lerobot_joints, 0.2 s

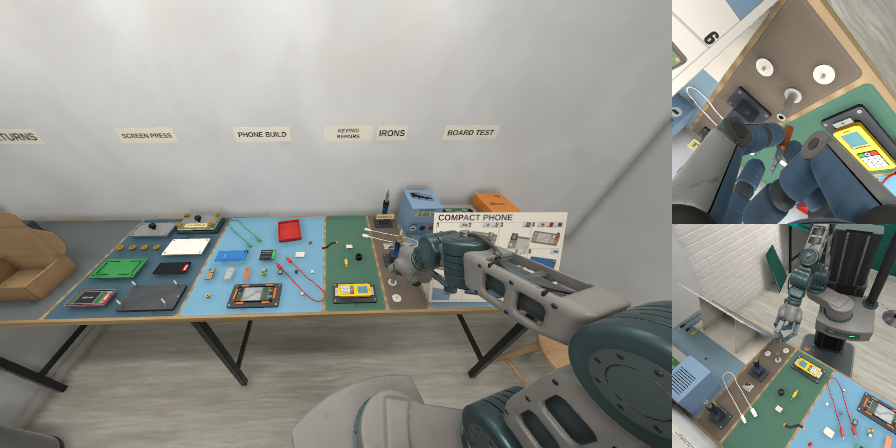R joints 117 -113 -7 128 8 30 -82, 376 -214 947, 47 -15 -87, 30 95 0, 5, tips 0 -13 158, -23 0 98, 0 12 159, -41 0 157. Torso joints 515. Camera 21 134 1499, 73 -26 -63, -33 -94 0
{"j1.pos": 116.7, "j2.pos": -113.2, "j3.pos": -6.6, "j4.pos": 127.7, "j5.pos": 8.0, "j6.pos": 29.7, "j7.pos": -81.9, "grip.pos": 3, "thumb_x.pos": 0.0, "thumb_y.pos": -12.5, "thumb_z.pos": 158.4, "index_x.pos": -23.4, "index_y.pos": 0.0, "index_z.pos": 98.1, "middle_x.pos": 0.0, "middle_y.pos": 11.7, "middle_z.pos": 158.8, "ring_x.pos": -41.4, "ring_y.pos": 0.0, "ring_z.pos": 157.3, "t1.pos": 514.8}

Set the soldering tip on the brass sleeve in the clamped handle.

{"j1.pos": 111.8, "j2.pos": -107.7, "j3.pos": -5.5, "j4.pos": 117.3, "j5.pos": 9.8, "j6.pos": 39.0, "j7.pos": -82.9, "grip.pos": 0, "thumb_x.pos": 0.0, "thumb_y.pos": -7.0, "thumb_z.pos": 156.0, "index_x.pos": -23.4, "index_y.pos": 0.0, "index_z.pos": 98.5, "middle_x.pos": 0.0, "middle_y.pos": 0.8, "middle_z.pos": 153.2, "ring_x.pos": -41.9, "ring_y.pos": 0.0, "ring_z.pos": 157.3, "t1.pos": 514.8}
